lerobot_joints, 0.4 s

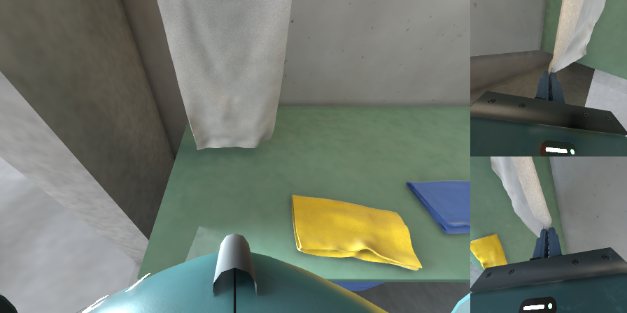R joints 125 12 -81 58 87 -100 -43, 570 -78 1295, 53 0 -85, 85 -3 53, 4. L joints 131 22 -94 64 97 -93 -51, 577 141 1290, 54 -1 -84, -84 4 -54, 4. Torso joints 356. Base. Head 0 45. Camera 110 0 1286, 71 0 -71, 0 -100 0
{"right_j1.pos": 125.1, "right_j2.pos": 12.1, "right_j3.pos": -80.6, "right_j4.pos": 57.8, "right_j5.pos": 87.0, "right_j6.pos": -100.0, "right_j7.pos": -42.7, "right_grip.pos": 4, "left_j1.pos": 130.7, "left_j2.pos": 21.9, "left_j3.pos": -93.5, "left_j4.pos": 63.6, "left_j5.pos": 97.1, "left_j6.pos": -92.6, "left_j7.pos": -50.8, "left_grip.pos": 3, "t1.pos": 356.0, "forward.pos": 0.0, "left.pos": 0.0, "turn_left.pos": 0.0, "pan.pos": -0.1, "tilt.pos": 45.1}

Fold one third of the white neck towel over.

{"right_j1.pos": 125.6, "right_j2.pos": 11.1, "right_j3.pos": -80.7, "right_j4.pos": 55.1, "right_j5.pos": 86.1, "right_j6.pos": -99.6, "right_j7.pos": -45.9, "right_grip.pos": 0, "left_j1.pos": 131.1, "left_j2.pos": 21.0, "left_j3.pos": -93.3, "left_j4.pos": 62.0, "left_j5.pos": 96.9, "left_j6.pos": -93.0, "left_j7.pos": -49.2, "left_grip.pos": 0, "t1.pos": 356.0, "forward.pos": 0.0, "left.pos": 0.0, "turn_left.pos": 0.0, "pan.pos": -0.1, "tilt.pos": 45.0}
